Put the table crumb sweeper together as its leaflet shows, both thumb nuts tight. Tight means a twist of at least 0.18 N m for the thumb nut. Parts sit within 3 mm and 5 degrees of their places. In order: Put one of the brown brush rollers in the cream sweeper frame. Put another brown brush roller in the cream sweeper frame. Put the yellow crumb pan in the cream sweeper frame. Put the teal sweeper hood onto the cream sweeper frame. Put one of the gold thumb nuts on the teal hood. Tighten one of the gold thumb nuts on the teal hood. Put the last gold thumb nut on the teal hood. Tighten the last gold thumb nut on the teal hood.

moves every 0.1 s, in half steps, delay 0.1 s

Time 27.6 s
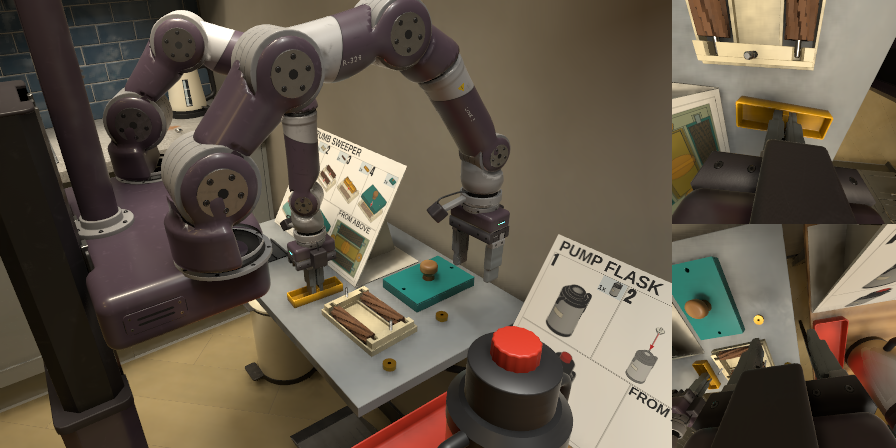C527 R558632445500600500555500417064e517522424 L481664484501600500412501452007e471538483

L506434489500484500500
L509436481499468501500
L514448474499454501500
L518460470499446501500
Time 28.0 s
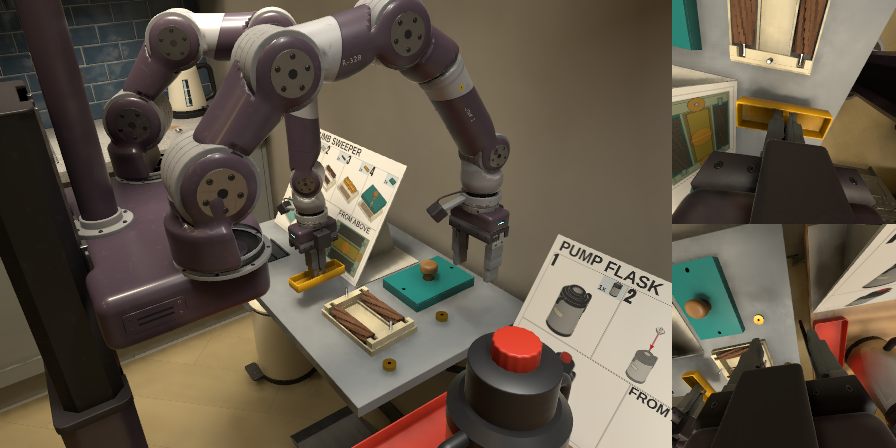C527 R558632445500600500555500417064e517522424 L484652481501600500424501436007e472525480

L520468468500442500500
L521468467500442500500
L524468467500442500500
L524470467499442501500
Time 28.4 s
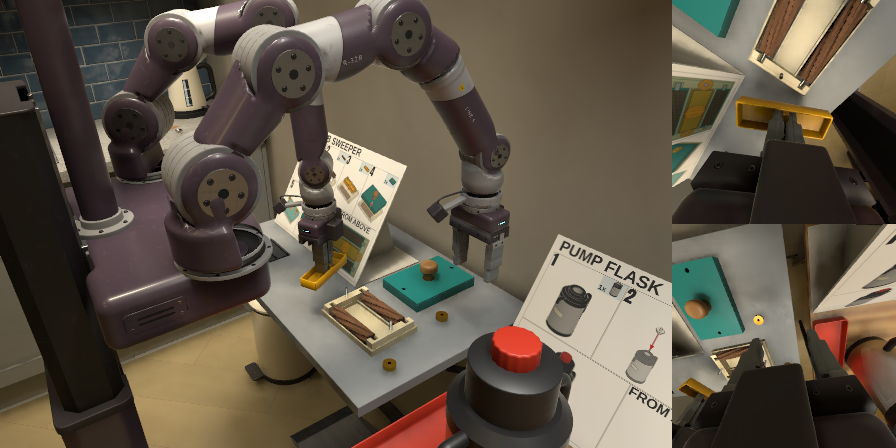C527 R558632445500600500555500417064e517522424 L488645474500600501457501410007e472520474

L527474467499442501500
L528478466500442500500
L534490466500442500500
L537504466500444500500
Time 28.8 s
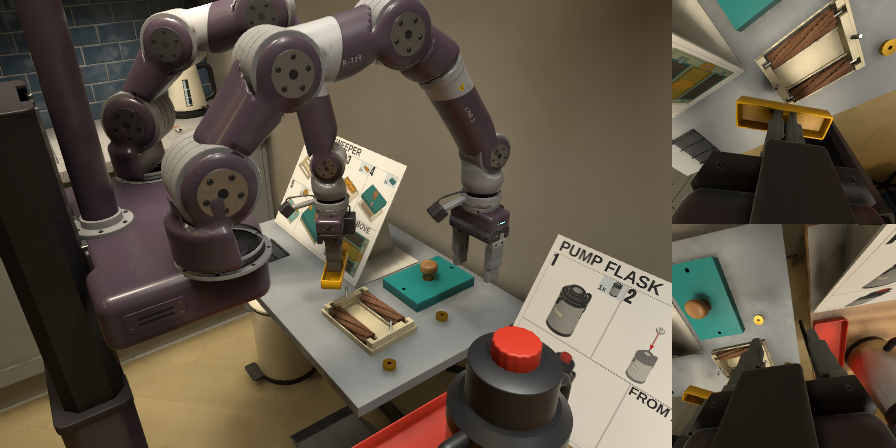C527 R558632445500600500555500417064e517522424 L495641467499600501498501400007e471518469

L542518466500444500500
L545528469500442497500
L542534475500444497500
L535536479500450497500
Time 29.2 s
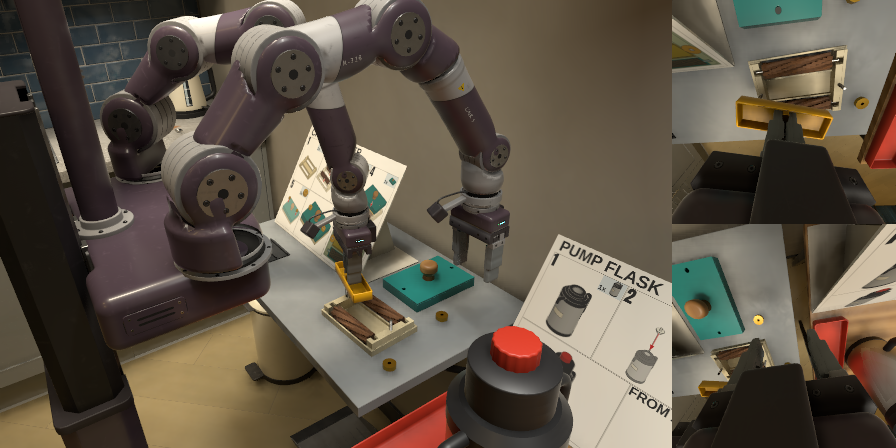C527 R558632445500600500555500417064e517522424 L503645461499600501533502406007e475524465

L526530484499460499500
L520522490499470499500
L509510495499484499500
L501502499
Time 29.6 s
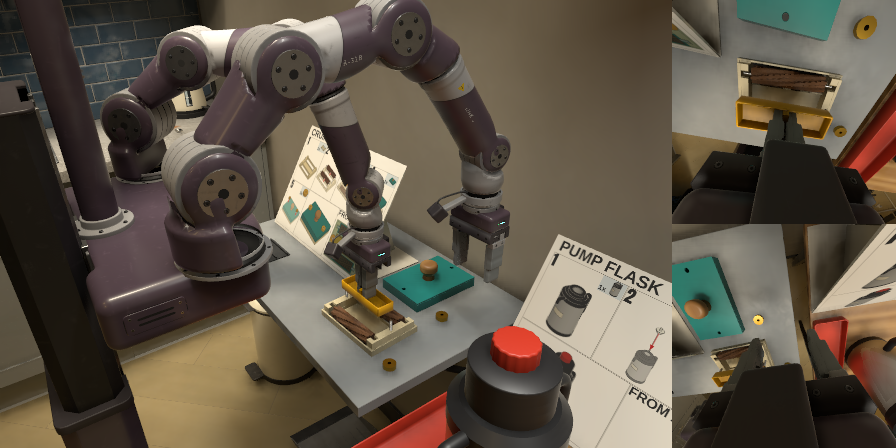C527 R558632445500600500555500417064e517522424 L509652458499600501558501418007e479532463

hold
hold
hold
L496520501501498499500
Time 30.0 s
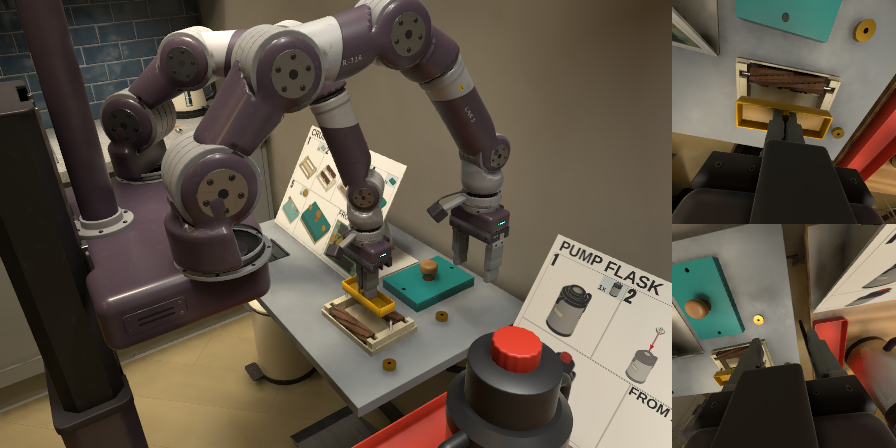C527 R558632445500600500555500417064e517522424 L509652458499600501558501418007e479532463

L494540500501496499500
L496552498
L497548500
L499540501
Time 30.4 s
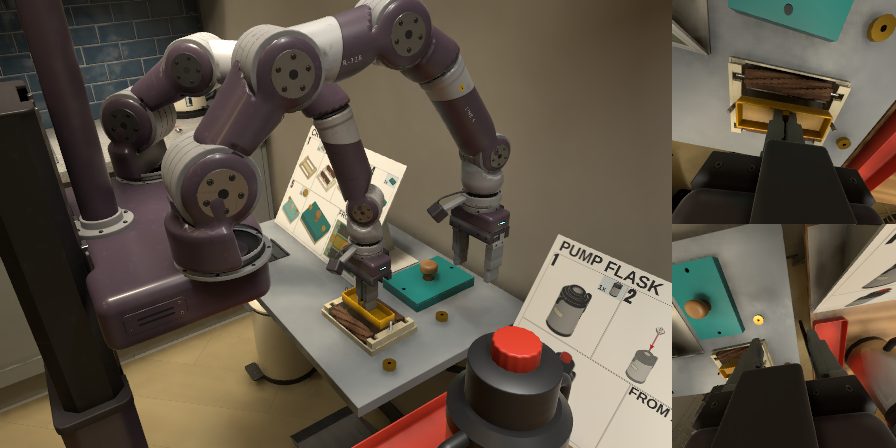C527 R558632445500600500555500417064e517522424 L509661458499600501559502419007e481540462

L499528501
L497514500
hold
hold
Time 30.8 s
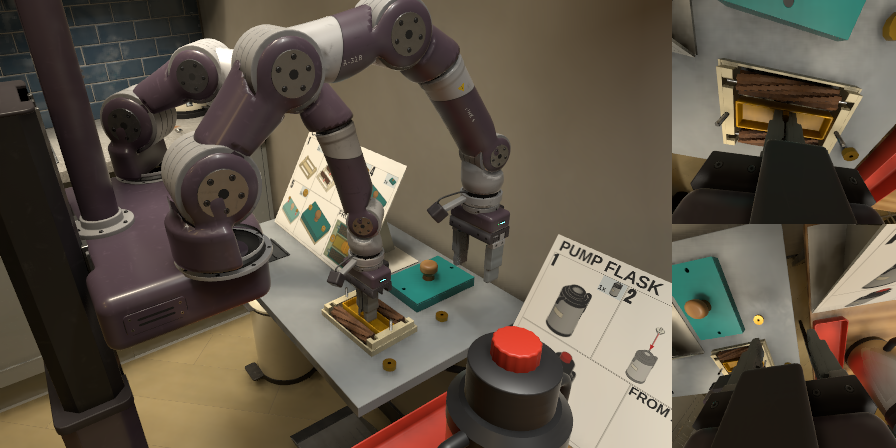C527 R558632445500600500555500417064e517521424 L509665458500600501559501419007e482544462

hold
L499498501500500500539
hold
hold
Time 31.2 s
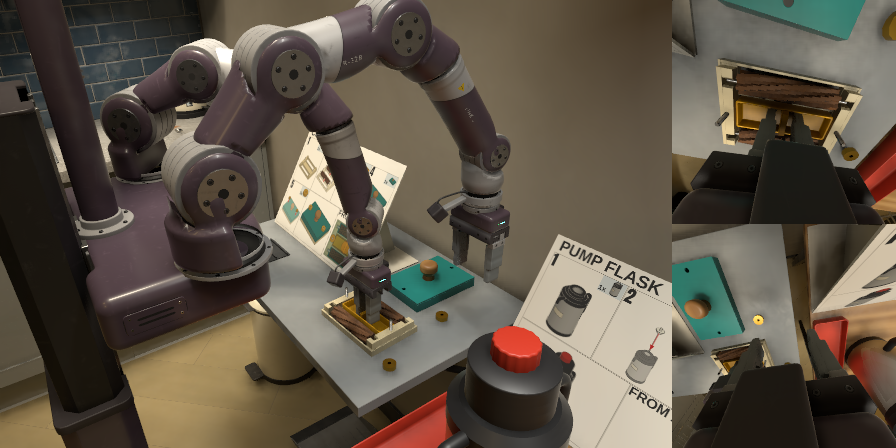C527 R558632445500600500555500417064e517522424 L509665458500600501559501419046e482544462

hold
R492502515 L496484501
R486510540 L496458501
R476522571 L477440510
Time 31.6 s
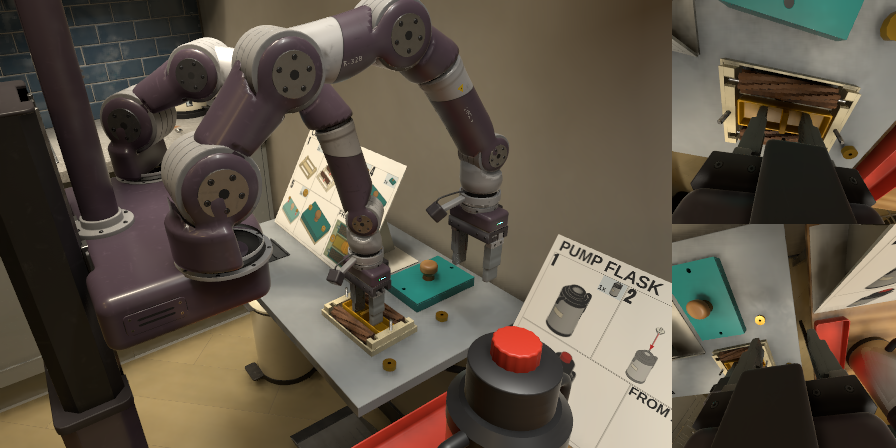C527 R557633448500600500555500417064e516523426 L509662458500600501559501419046e481541462

R466530599 L444438527
R460534613500500500500 L412454546499500501500
R458536617 L393476558497502500500
R463534610 L387494560
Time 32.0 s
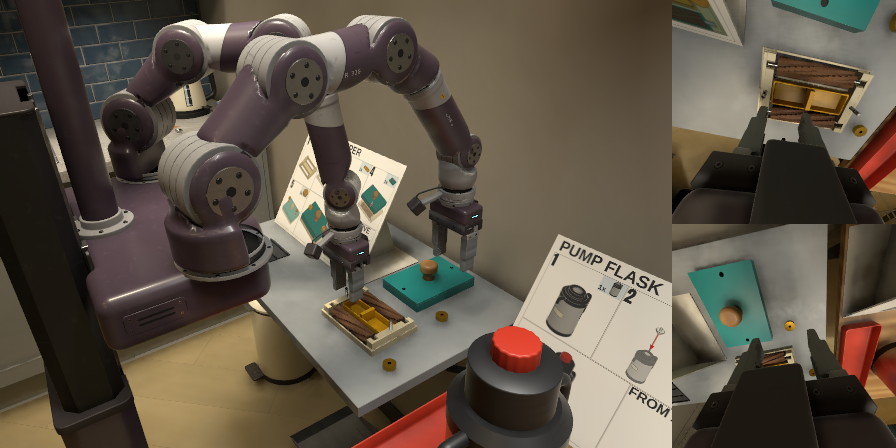C527 R550640470500600499555499417064e513532440 L493652466501600500559500419046e475528468

R468528595 L390500563
R474524575 L400502560
R479518560 L413504553
R487510539 L432504544
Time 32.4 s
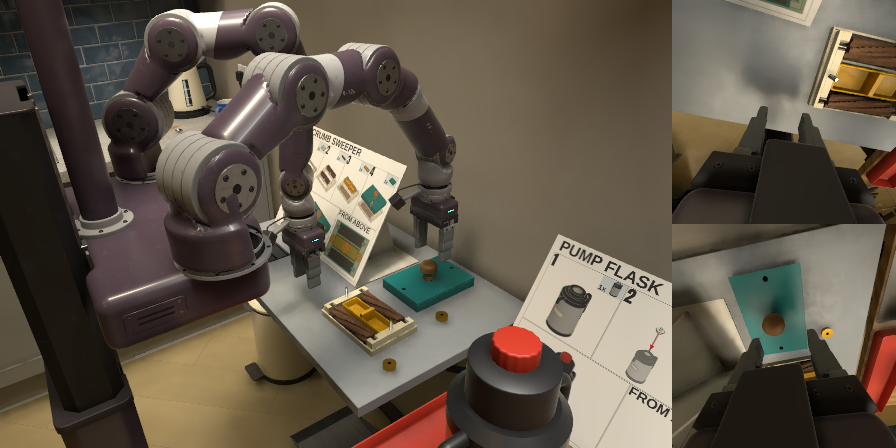C527 R545646485500600499555499417064e510540448 L475653477501600499558499419046e472526476

R494504517 L448504535
L464502523
L481500509
hold
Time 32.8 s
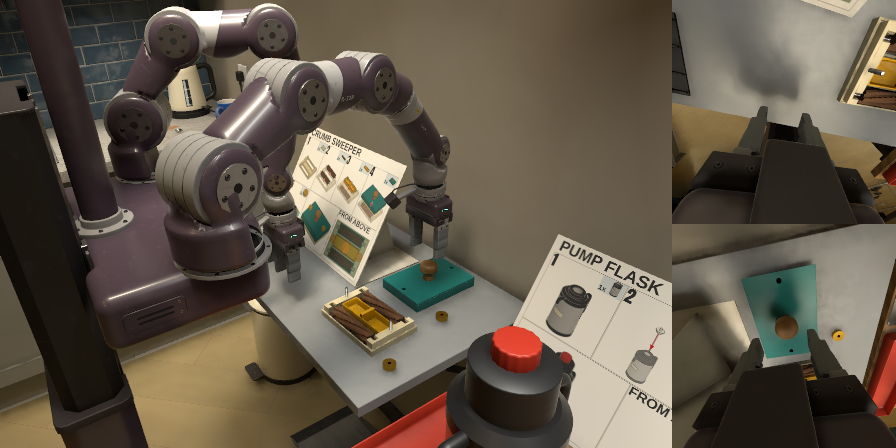C527 R544647489500600500555500417064e509543450 L466653484500600500558499419046e470527485

L499500499
hold
hold
hold
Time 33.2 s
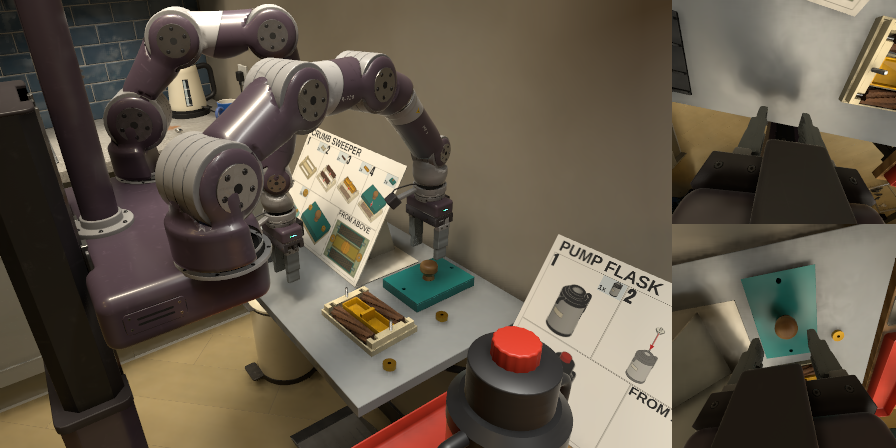C527 R544647489500600500555500417064e509543450 L466654484500600500558500419046e470527485

R500514497500502500500
R503532494
R503546494
R502548496
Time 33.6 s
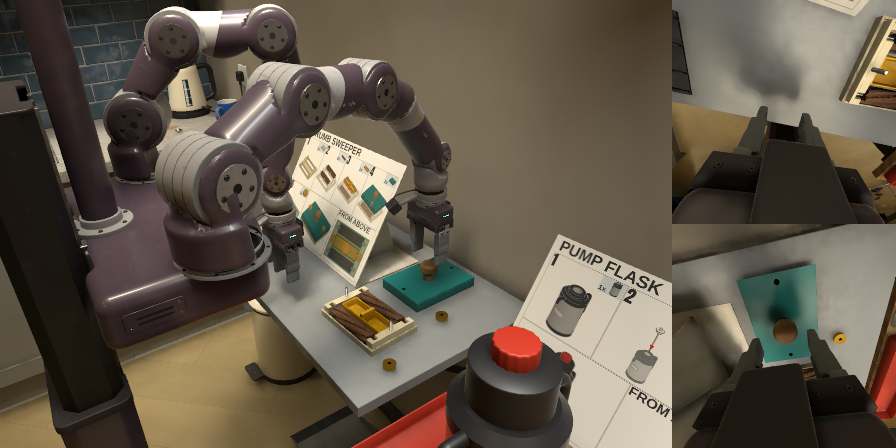C527 R545652489500600499555500416064e510548451 L466654484500600500558500419046e470527485

R499540499
R499528499
R499514499
R499504499
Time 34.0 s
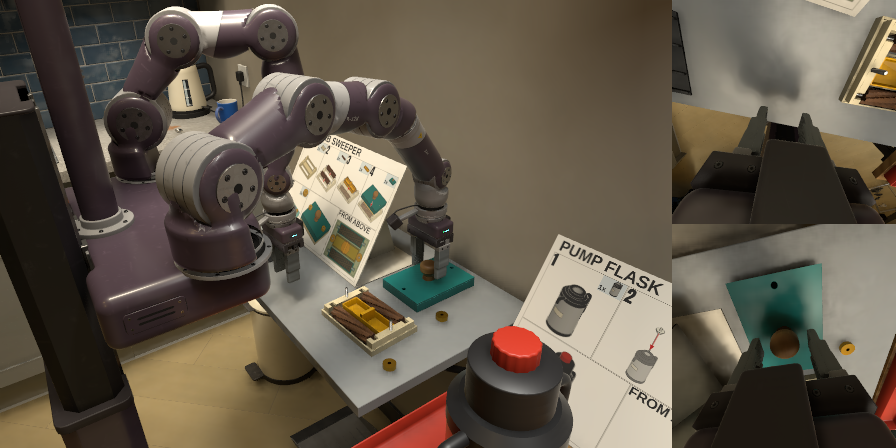C527 R545659488500600499555500416064e510553451 L466654484500600500558500419046e470527485

hold
hold
R499498499500502500463
hold
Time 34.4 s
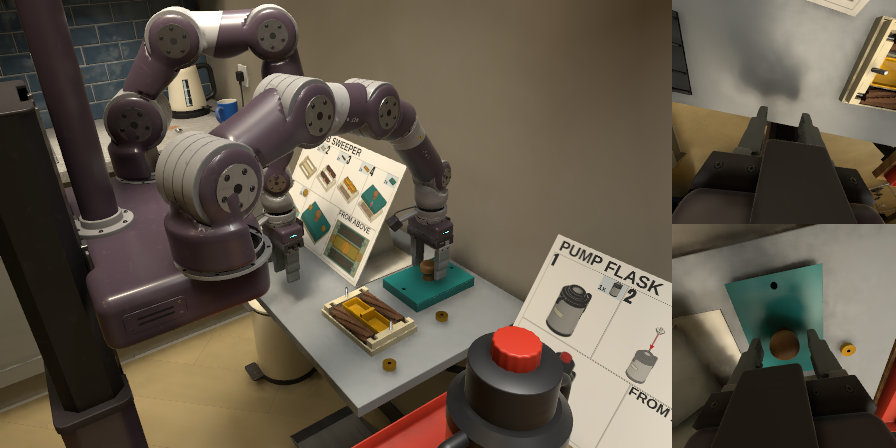C527 R545659488500600500554500416047e510554451 L466654484500600500558500419046e470527485

hold
hold
R497492497
R496470496
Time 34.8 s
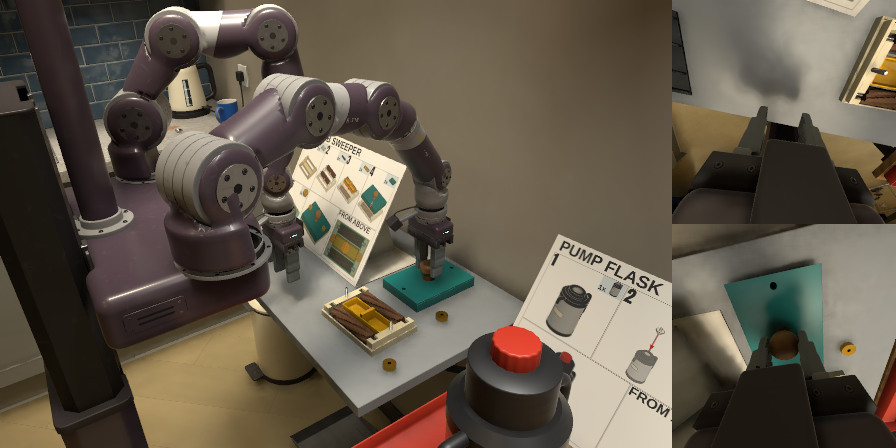C527 R545659488500600500554500416039e510554451 L466654484500600500558500419046e470527485

R493442490501502499500
R480426469500514500500
R464424443500532503500
R452438427500546503500
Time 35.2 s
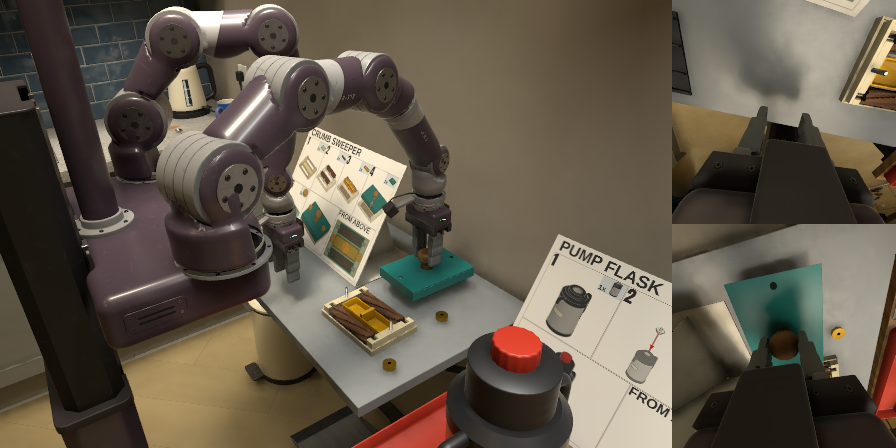C527 R542648484500600500548500412039e509543449 L466654484500600500558500419046e470527485

R448456423500554503500
R453470437497558503500
R461478455497560503500
R465484465499560501500
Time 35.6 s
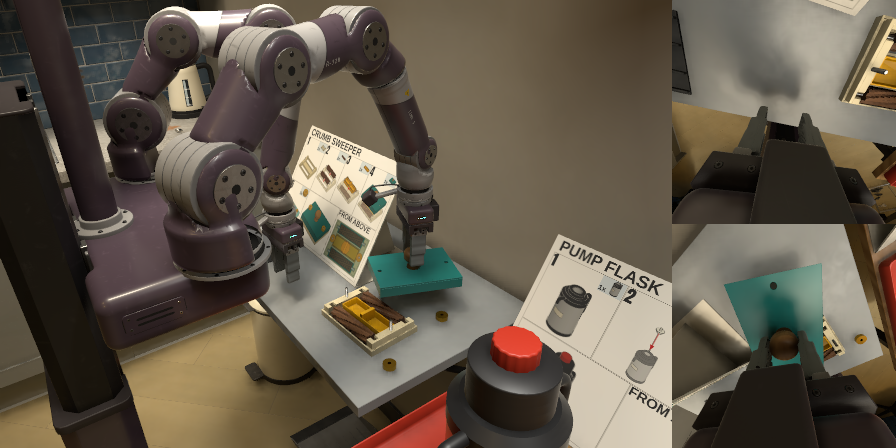C527 R533640470500600500511500401039e505526442 L466654484500600500558500419046e470527485

R465488467499560501500
R460492466499560501500
R460498466499560501500
R455508463500558503500
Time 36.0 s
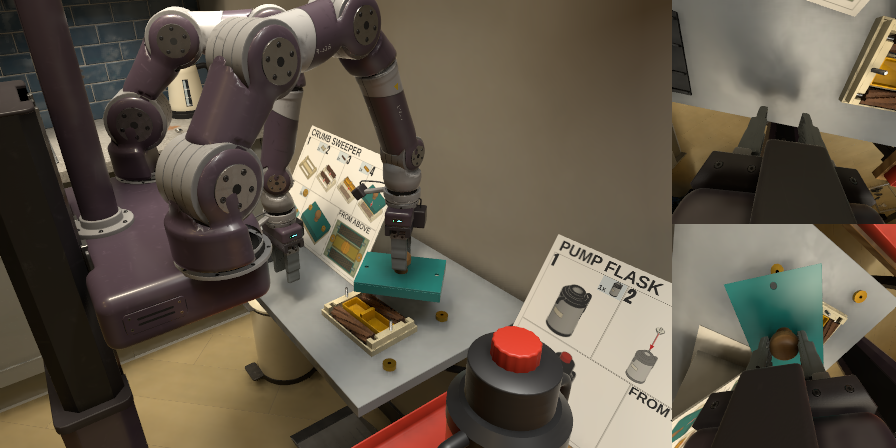C527 R525638463499600500467499406039e502520439 L466654484500600500558500419046e470527485

R453516461501558501500
R453522461500556500500
R458522466499552501500
R464520473499542501500
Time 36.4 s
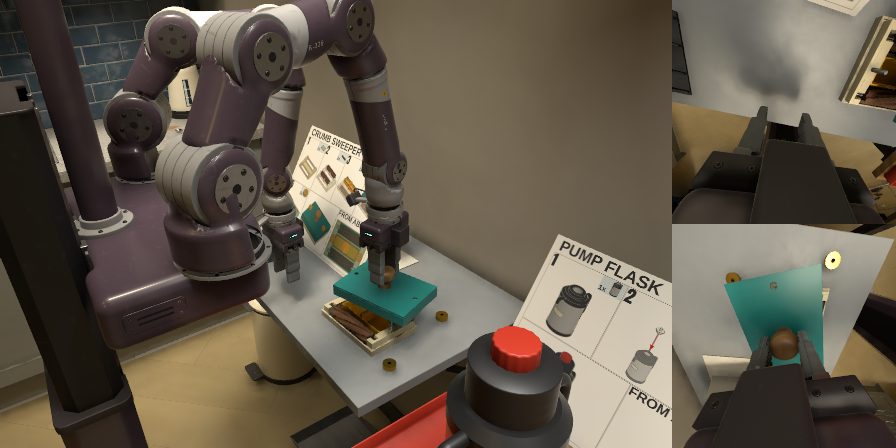C527 R515642455499600500429499430039e499519438 L466654484500600500558500419046e470527485

R475514482500530500500
R486506488500516500500
hold
hold
